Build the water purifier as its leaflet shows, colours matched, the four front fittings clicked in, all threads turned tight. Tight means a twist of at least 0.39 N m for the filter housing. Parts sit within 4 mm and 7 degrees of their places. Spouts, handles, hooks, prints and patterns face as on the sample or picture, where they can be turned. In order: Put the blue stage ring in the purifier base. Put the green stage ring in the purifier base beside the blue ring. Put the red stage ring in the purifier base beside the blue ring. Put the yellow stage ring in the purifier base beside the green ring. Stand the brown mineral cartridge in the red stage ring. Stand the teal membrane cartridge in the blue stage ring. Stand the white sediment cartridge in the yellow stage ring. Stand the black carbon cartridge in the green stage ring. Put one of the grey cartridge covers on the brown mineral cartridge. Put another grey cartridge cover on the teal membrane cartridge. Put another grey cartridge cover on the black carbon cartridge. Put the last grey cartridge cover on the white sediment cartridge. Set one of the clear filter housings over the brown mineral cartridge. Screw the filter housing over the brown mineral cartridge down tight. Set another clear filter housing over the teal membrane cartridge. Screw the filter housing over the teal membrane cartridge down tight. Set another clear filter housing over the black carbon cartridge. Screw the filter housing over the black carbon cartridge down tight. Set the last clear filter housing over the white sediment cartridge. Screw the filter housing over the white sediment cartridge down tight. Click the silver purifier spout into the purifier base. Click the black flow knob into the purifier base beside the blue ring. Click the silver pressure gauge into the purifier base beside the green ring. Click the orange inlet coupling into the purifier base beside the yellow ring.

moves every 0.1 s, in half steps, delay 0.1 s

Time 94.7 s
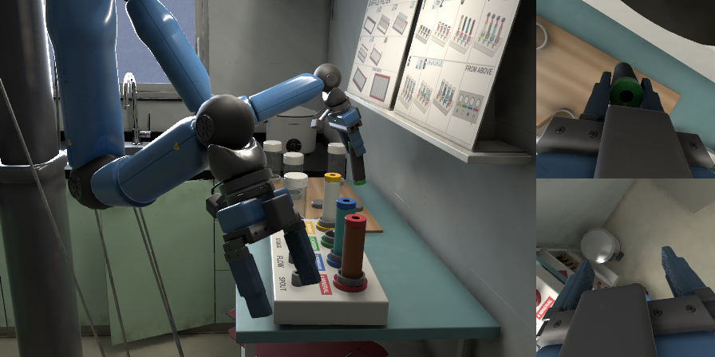C516 R507581385537588470437500422094e428563447 L563580583544589513536497407039e462552563

L495472398500524510500
L489470400500524516500
L485470402501526520500
L481472400501526522500
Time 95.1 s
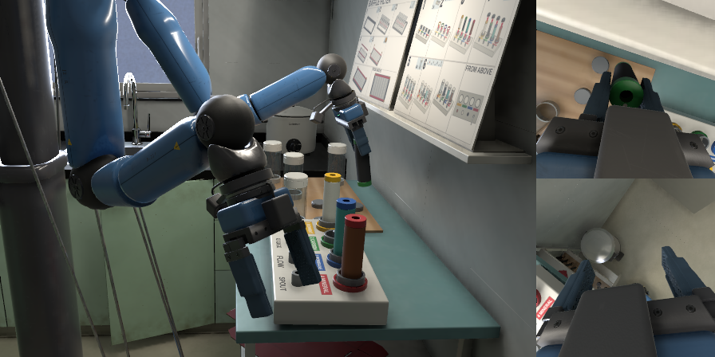C516 R507581385537588470437500422094e428563447 L562574561540592505517498402039e465551556

L477472401500526518500
L475470403500526510500
L474470405500524504500
L472468405500524500500
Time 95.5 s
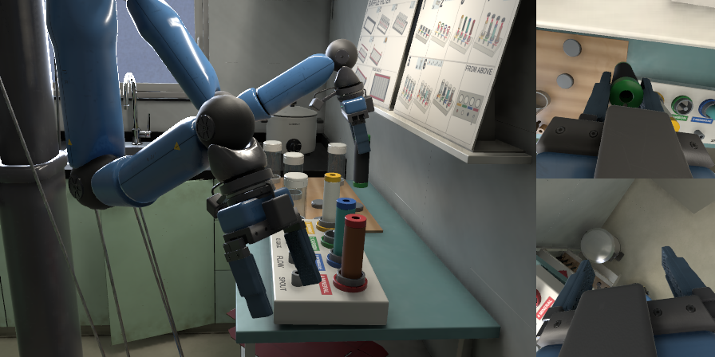C516 R507581385537588470437500422094e428563447 L558568539528596500497500400039e470548549

L470468405498526494500
L468470405496526490500
L464472407496524490500
L462474407496524492500
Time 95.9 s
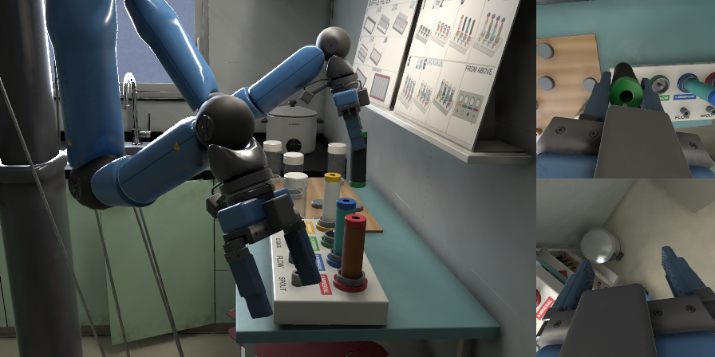C516 R507581385537588470437500422094e428563447 L551561517531595493478500402039e468548541

L458488409498524496500
L454506413500524500500
L462538435504522508500
L475566461506520512500
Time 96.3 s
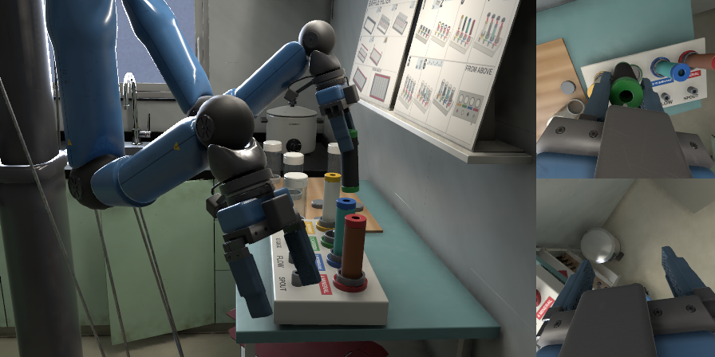C516 R507581385537588470437500422094e428563447 L541559497533593486461500408039e463549534

L488568484504512510500
L494556498502504506500
L498538502502502504500
L498522502502500504500
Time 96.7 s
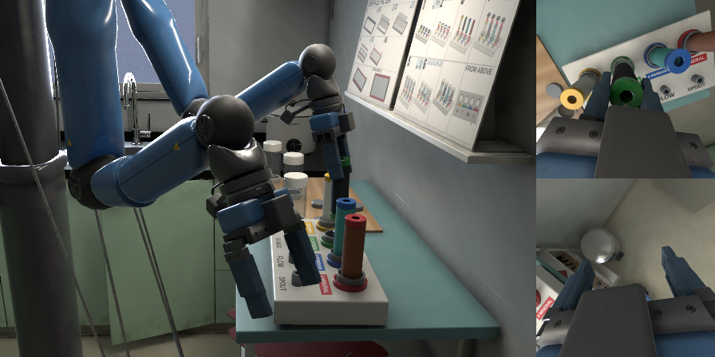C516 R507581385537588470437500422094e428563447 L538573492524596487452500412039e460551534

L498510500
hold
hold
hold
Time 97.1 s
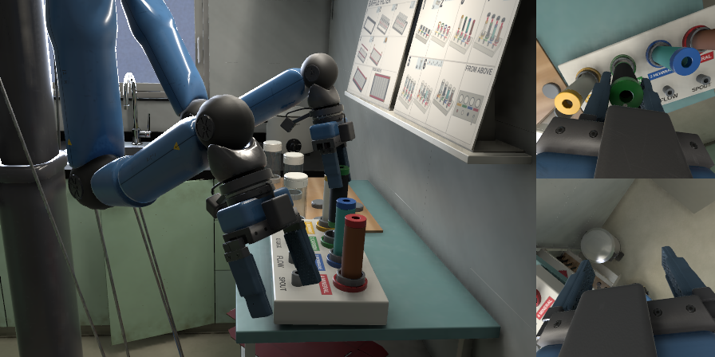C516 R507581385537588470437500422094e428563447 L538576492523597488452500412039e460551534

hold
L500502502
L500508502
L500510502
L498510500
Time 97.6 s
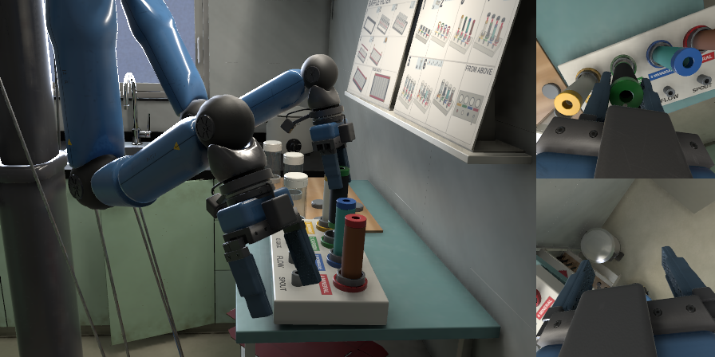C516 R507581385537588470437500422094e428563447 L538577492523597488452500412039e459551534

L498510500
L498510500
L500508500
L500508500
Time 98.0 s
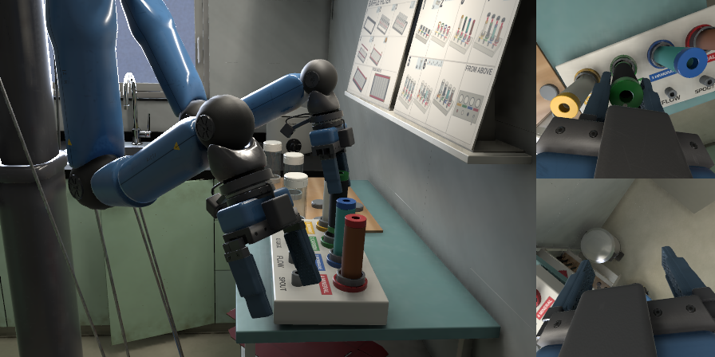C516 R507581385537588470437500422094e428563447 L538580492523597488452500412039e459552535

L500510500
L500512502
L500514502
L500516502
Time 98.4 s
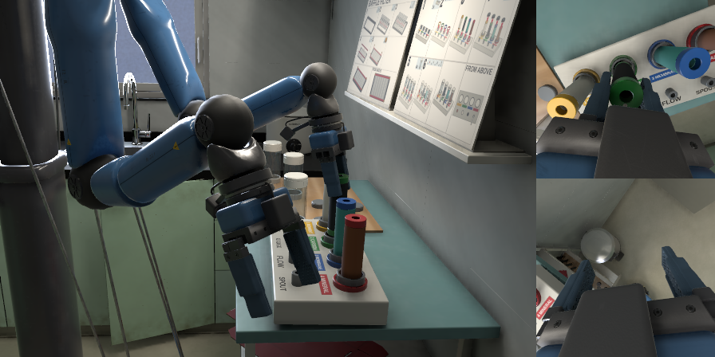C516 R507581385537588470437500422094e428563447 L538581492523597487452500412039e458552535

L500516500500500502500
L502516500
L500518500
L500516502
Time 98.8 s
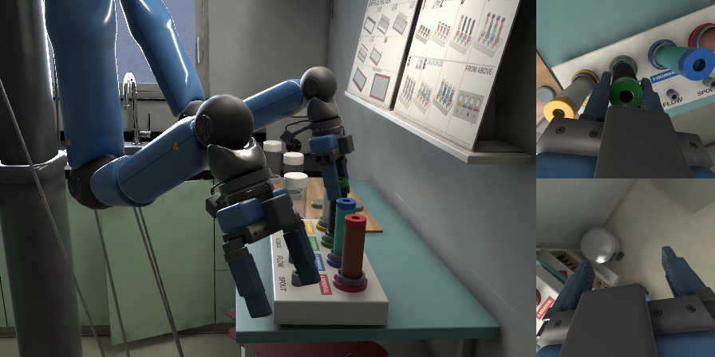C516 R507581385537588470437500422094e428563447 L538583492522597487452499412039e458552535

L500516502
L500516500
L500518500
L498518502
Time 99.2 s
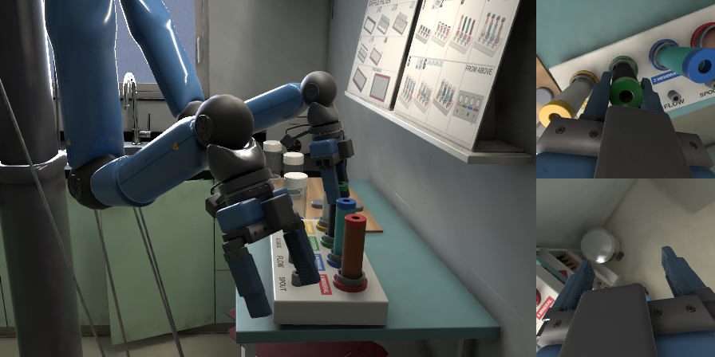C516 R507581385537588470437500422094e428563447 L538585492522597487452499412039e457552536

L496518502
L496518502
L496518502
L494524504
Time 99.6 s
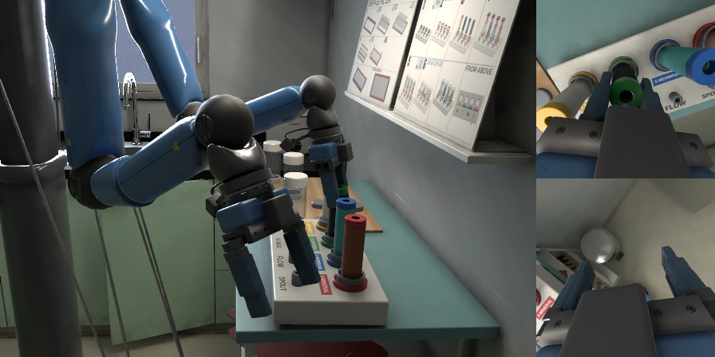C516 R507581385537588470437500422094e428563447 L538587492523596487452499412039e457553536

L494528504
L492532504
L492538506
L502500500500500502500
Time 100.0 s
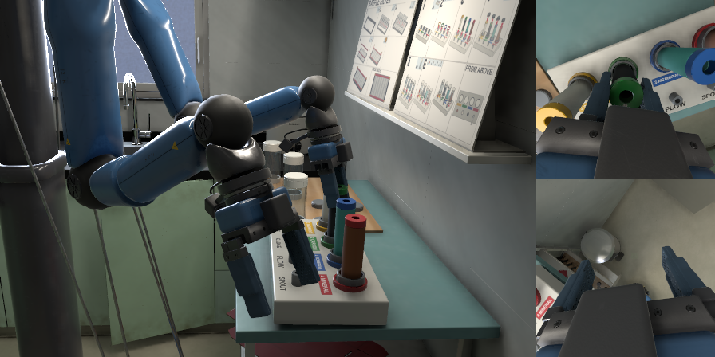C516 R506581385537588470437500422094e428563447 L538587492524596486452499412039e456553536

L500500500502500504500
hold
hold
hold
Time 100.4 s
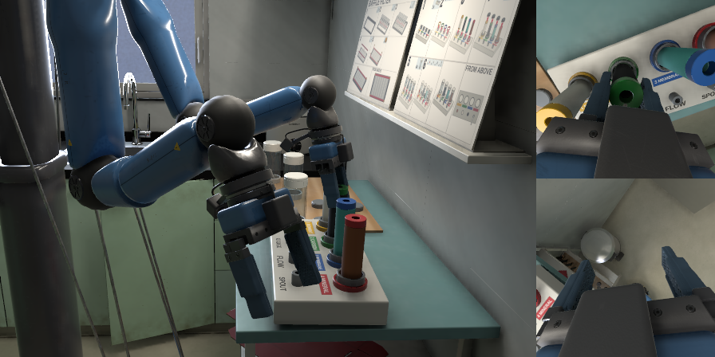C516 R507581385536588470437500422094e428563447 L538587492523596487452499412039e456553536

hold
L500502502500500502510
L498502502502500502506
hold
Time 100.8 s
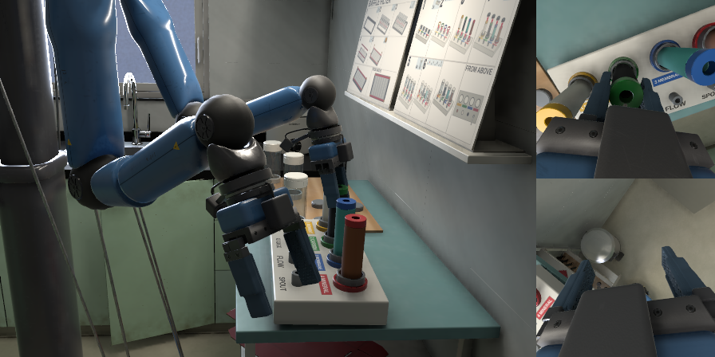C516 R507581385537588470437500422094e428563447 L538587492523596487452499412039e457553536

hold
L500498500
hold
hold
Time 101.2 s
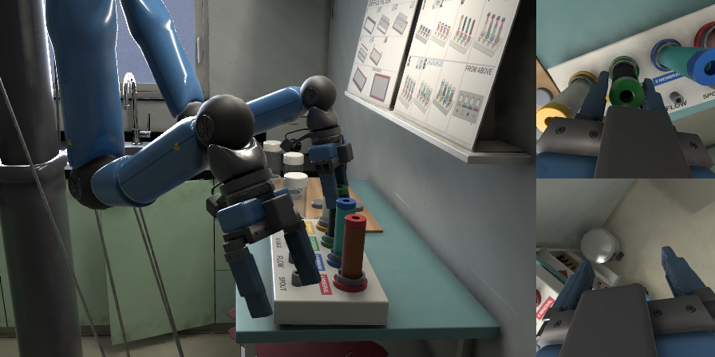C516 R507581385537588470437500422094e428563447 L538587492523597487452500412045e457553536

hold
L500484500
L500466500
L500450500
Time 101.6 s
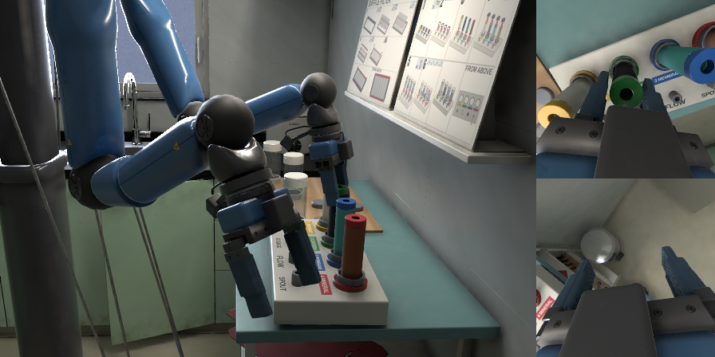C516 R507581385537588470437500422094e428563447 L538585492522597488452500412045e457553536

L502438504
L509430526
L515436550500500502504
L522466575
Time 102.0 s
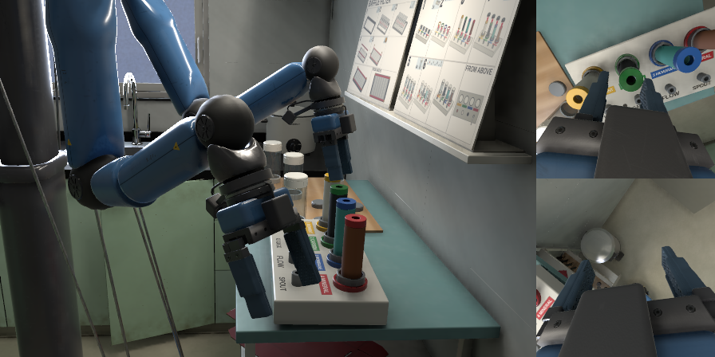C516 R507581385537588470437500422094e428563447 L539571496523597487452500412045e461550535

L528498595500500500506
L531520603
L531528601500500500507
L529532597
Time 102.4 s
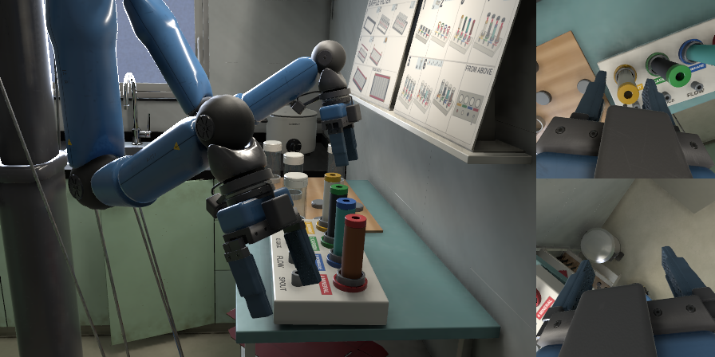C516 R507581385537588470437500422094e428563447 L545571517522597487452499412053e464551542

L529532597502500500500
L529532597
L531530597
L531530599
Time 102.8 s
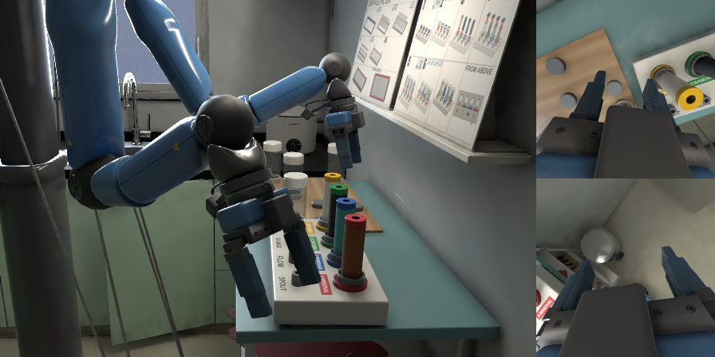C516 R507581385537588470437500422094e428563447 L552578538522597487452499413053e465551551

L529530599
L529532597
L528536595
L528544591502500500500
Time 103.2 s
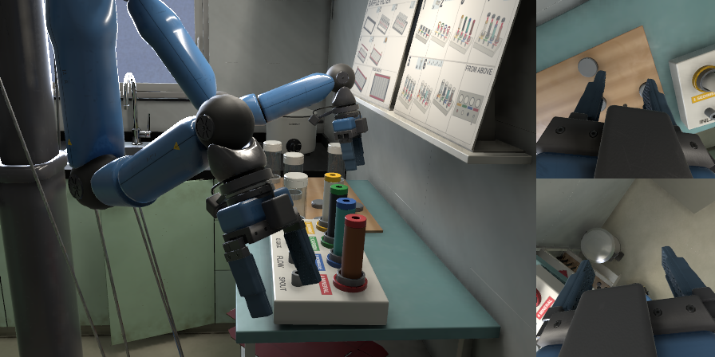C516 R507581385537588470437500422094e428563447 L558586560522597487452499412053e468549559

L524556581
L518574560
L511584538
L506574518
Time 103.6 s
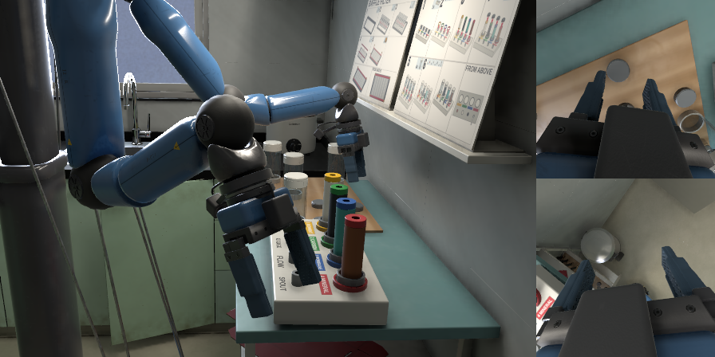C516 R507581385537588470437500422094e428563447 L563600576521597487451499413053e472546566

L502560504
L498544498
L498528498
L500512498500500500500
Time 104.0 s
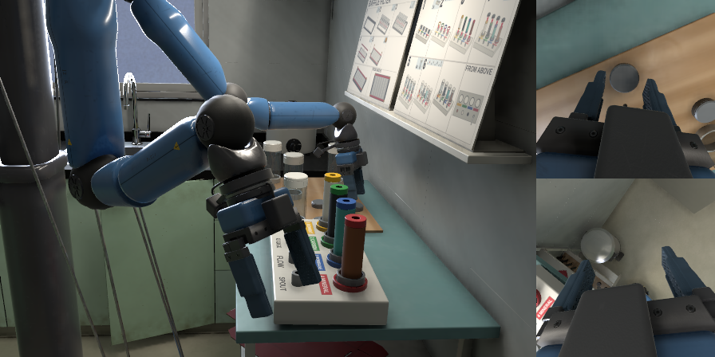C516 R507581385537588470437500422094e428563447 L564612578521597488452500413053e474544568

hold
hold
L500500500
L500502500
L500512500
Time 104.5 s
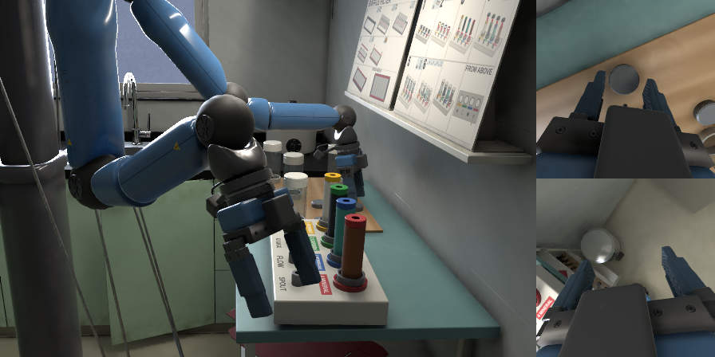C516 R507581385537588470437500422094e428563447 L564613578521597488452500413053e474544568

L498522500
L498526500
L500526502
L500516502
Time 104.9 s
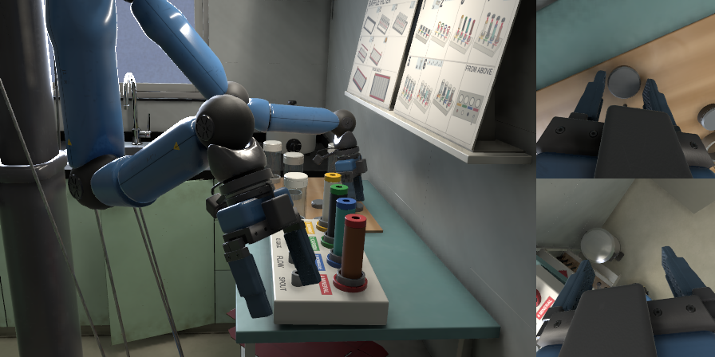C516 R507581385537588470437500422094e428563447 L564617578521597488451500413053e475543568

L498504500
L500498500502500500500
L498500500502500500489
hold
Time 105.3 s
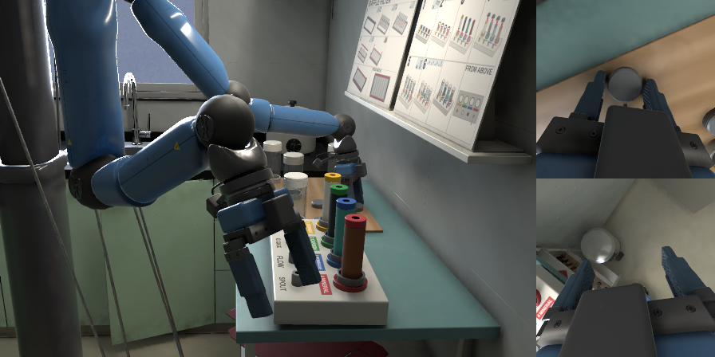C516 R507581385537588470437500422094e428563447 L564620578521597488452500413053e475543568

L500500500
hold
hold
hold
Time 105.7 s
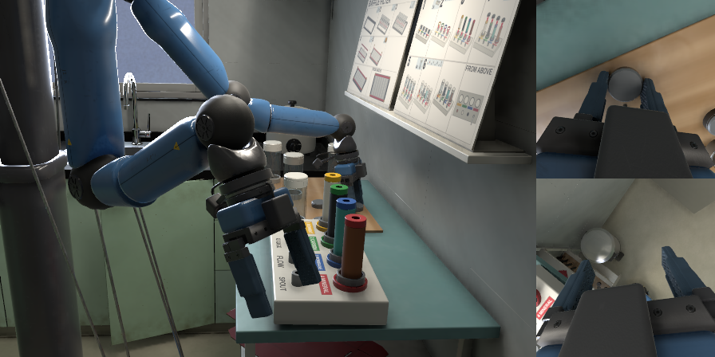C516 R507581385537588470437500422094e428563447 L564620578521597489452500413046e475543568

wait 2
L500484498500500498500
L502468492
L505462466500502498500
L512460436
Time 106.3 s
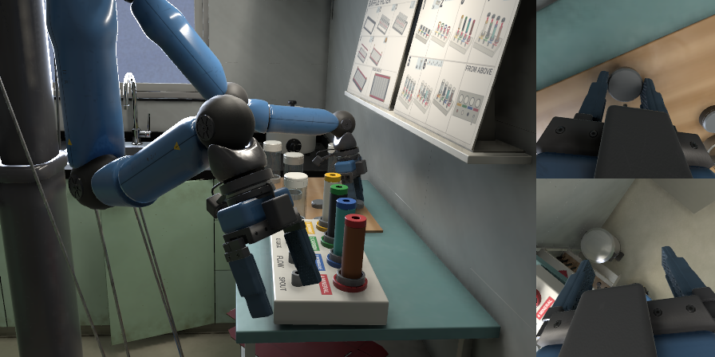C516 R507581385537588470437500422094e428563447 L564616577522597489452501412046e474544567

L514460414500502496500
L513460402500504494500
L511462398500504496500
L509460400498504498500
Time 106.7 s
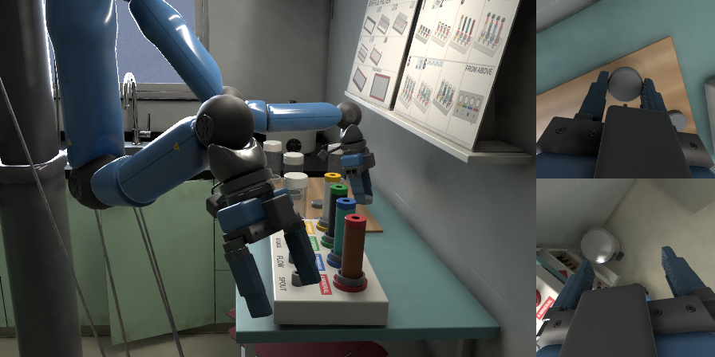C516 R507581385537588470437500422094e428563447 L566608560525596488450503414046e472546560

L503460400498504500500
L501460398498504500500
L497458398498504500500
L493458400498504500500
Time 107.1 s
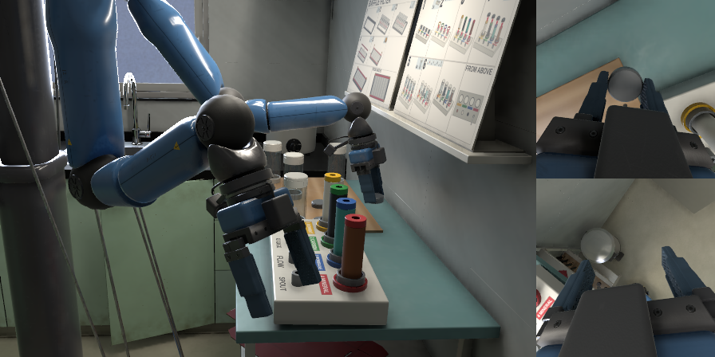C516 R507581385537588470437500422094e428563447 L568599537525596487447502415046e473546551

L489460400500504504500
L483460400500504506500
L481460400500504504500
L479460401500504502500
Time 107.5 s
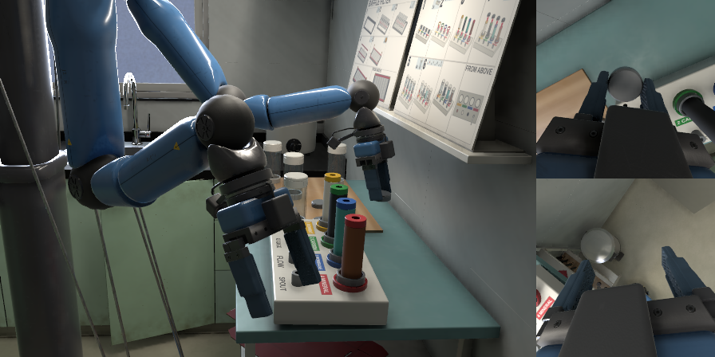C516 R507581385537588470437500422094e428563447 L565590514523596486445501416046e475543542

L477458403500504502500
L471460403498504502500
L470460405498504500500
L466460405500504500500
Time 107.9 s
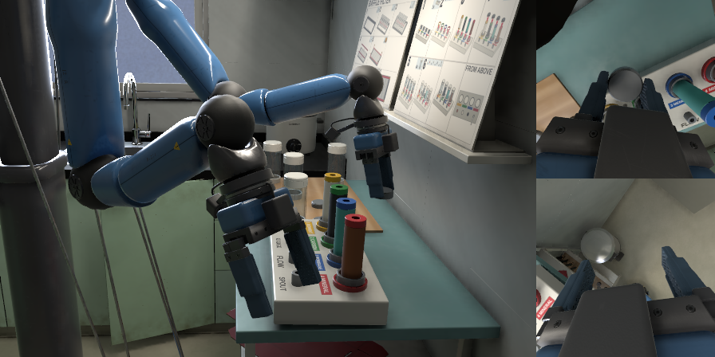C516 R507581385537588470437500422094e428563447 L560581492521597486443500418046e476540532

L464458407500504500500
L460458407498504500500
L456460409498504500500
L454462409500504500500
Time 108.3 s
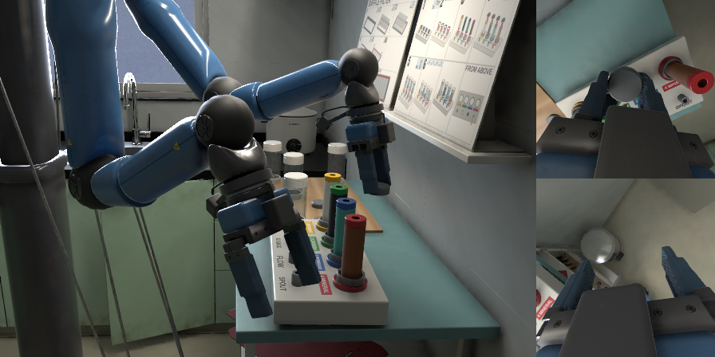C516 R507581385537588470437500422094e428563447 L552572471521597485440500420046e474536521

L452476411500504500500
L452490417
L462516441500502502500
L479534467500504502500
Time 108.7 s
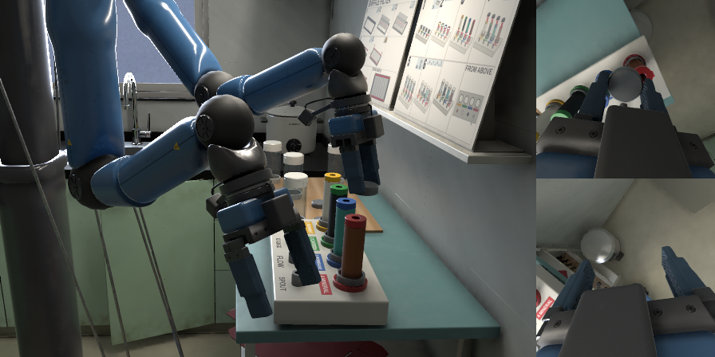C516 R507581385537588470437500422094e428563447 L541567452521597484438500421046e471533511

L492536488
L496526498500500502500
L498512502
hold
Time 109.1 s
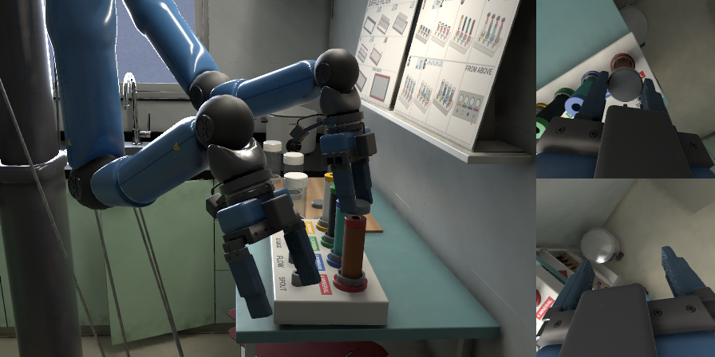C516 R507581385537588470437500422094e428563447 L538573447519597484437500422046e470533510

L500500500
hold
L500500500
L500504500
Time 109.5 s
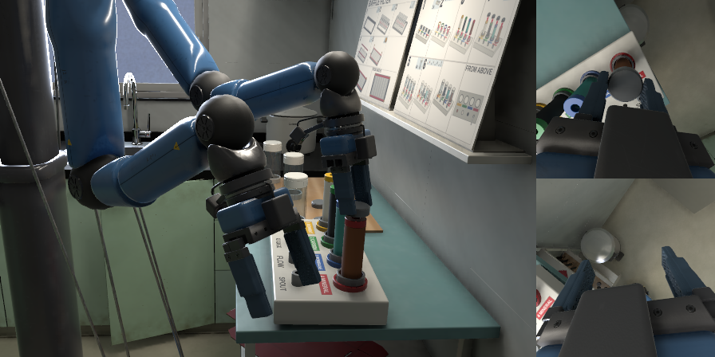C516 R507581385537588470437500422094e428563447 L538574447519597484437500422046e470533510

L500508502
L500510502
L500510500
L500510500
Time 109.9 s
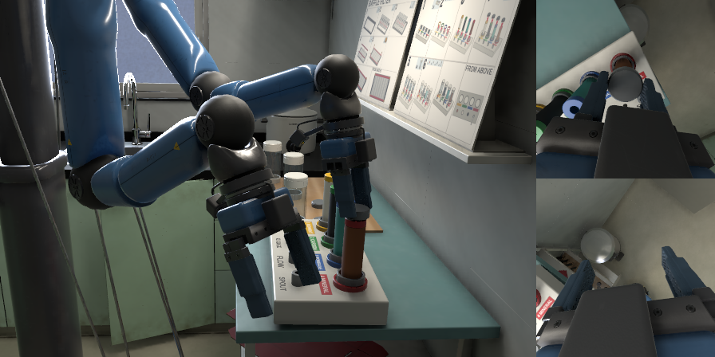C516 R507581385537588470437500422094e428563447 L538576447519597484437499422046e469533510

L498510500
L498510500
L500510500
L500508502
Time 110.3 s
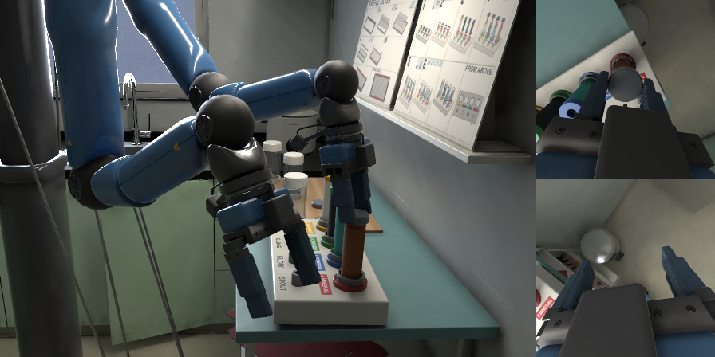C516 R507581385537588470437500422094e428563447 L538578447519597484437500422046e469533510

hold
hold
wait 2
L500500500502500500510
L500500500502500500507
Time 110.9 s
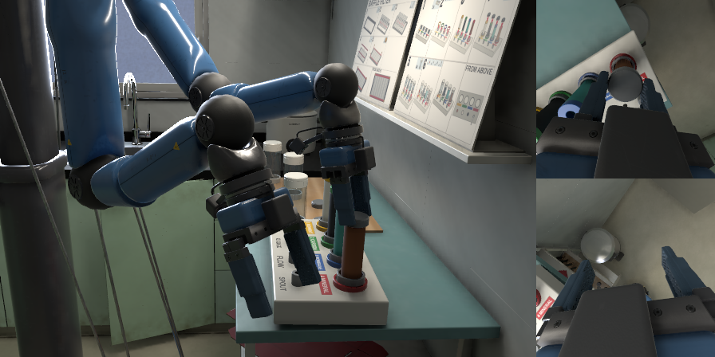C516 R507581385537588470437500422094e428563447 L538579448519597484437500422046e469534510

hold
hold
hold
hold
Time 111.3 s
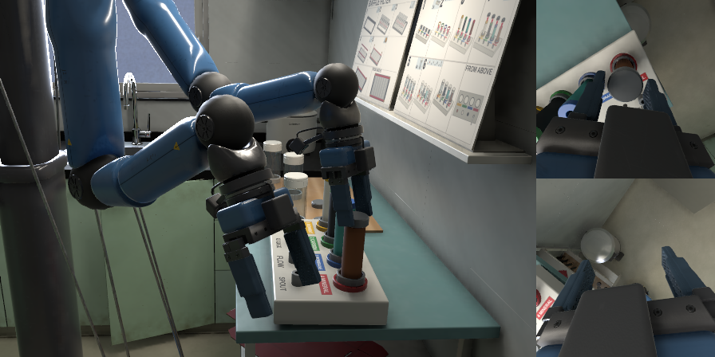C516 R507581385537588470437500422094e428563447 L538579448519597485437500422053e469533510

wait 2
L500484500
L500468506
L501460530500498500500
L500462558500496502500
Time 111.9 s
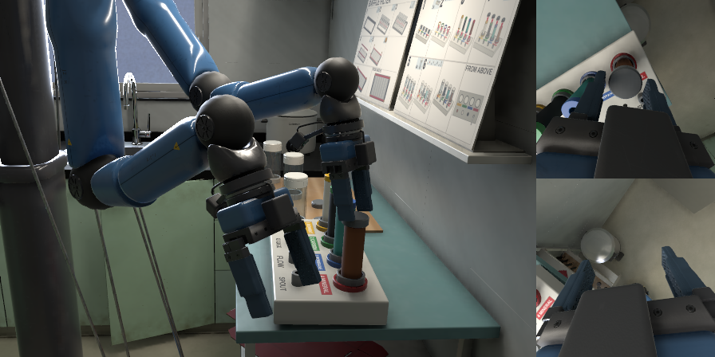C516 R507581385537588470437500422094e428563447 L539575448519597485437500422053e469533510

L500478584500496502500
L501494600502494504500
L501502608504494504500
L501504608504494504500
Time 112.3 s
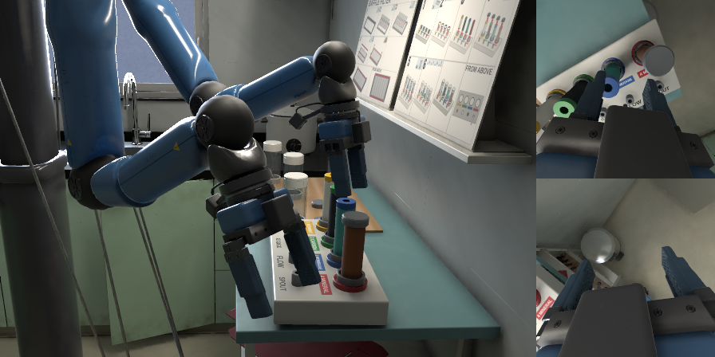C516 R507581385537588470437500422094e428563447 L538570465518597486440500420053e468540519

L501504606502494504500
L501504606502494502500
L501504606500494496500
L503502606500494492500
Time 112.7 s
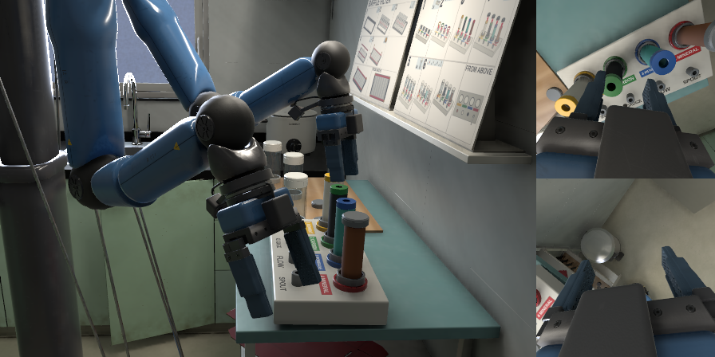C516 R507581385537588470437500422094e428563447 L539571489516598488444500417053e465547531

L503502606500494490500
L503502606500494492500
L503504606502494494500
L505504604504494494500
